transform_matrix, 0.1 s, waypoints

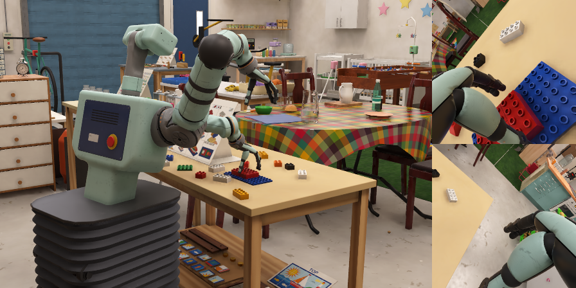R 372 -312 341, 0 0 -100, 91 -42 0, 81, tips 13 -10 103, 18 89 104, 3 90 105. L 566 -126 41, 1 0 -100, -96 27 -1, 79, tips 13 7 104, 18 -84 106, 3 -86 105. Base. Camera -1006 -1323 563, 74 64 -21, 66 -75 0
right matrix: 0.423 0.906 0.000 0.372 0.906 -0.423 -0.002 -0.312 -0.001 0.001 -1.000 0.341; gripper: 0.081; thumb: 0.013 -0.010 0.103; index: 0.018 0.089 0.104; middle: 0.003 0.090 0.105
left matrix: -0.272 -0.962 0.010 0.566 -0.962 0.272 0.004 -0.126 -0.006 -0.008 -1.000 0.041; gripper: 0.079; thumb: 0.013 0.007 0.104; index: 0.018 -0.084 0.106; middle: 0.003 -0.086 0.105
base: 0.000 0.000 0.000

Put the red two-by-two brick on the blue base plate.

right matrix: 0.421 0.907 0.000 0.372 0.907 -0.421 0.003 -0.312 0.003 -0.002 -1.000 0.341
left matrix: -0.376 -0.927 0.010 0.556 -0.927 0.376 0.003 -0.112 -0.007 -0.008 -1.000 0.057; gripper: 0.078; index: 0.018 -0.084 0.105; middle: 0.003 -0.085 0.105
